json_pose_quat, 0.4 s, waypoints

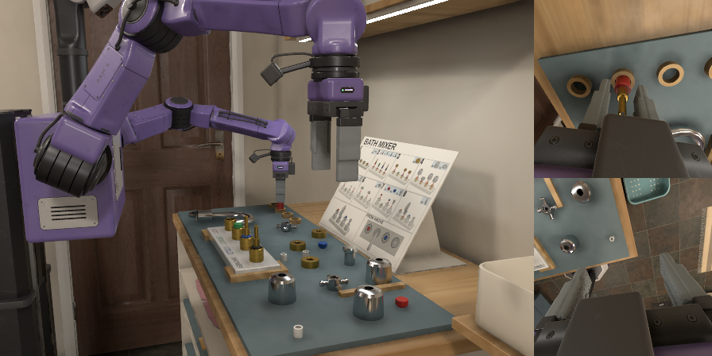R 466 -504 291, 0 0 -100, 0 -100 0, 94. L 603 332 61, -1 0 -100, -27 -96 0, 34. Base. Camera 226 -1140 395, 22 96 -17, 98 -22 -1
{"right": {"position": [0.466, -0.504, 0.291], "rotation": [0.000, 1.000, 0.000, 0.000], "gripper": 0.094}, "left": {"position": [0.603, 0.332, 0.061], "rotation": [0.002, -0.991, 0.135, 0.004], "gripper": 0.034}, "base": [0.000, 0.000, 0.000]}

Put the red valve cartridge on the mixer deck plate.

{"left": {"rotation": [-0.001, -0.990, 0.139, 0.000], "gripper": 0.000}}
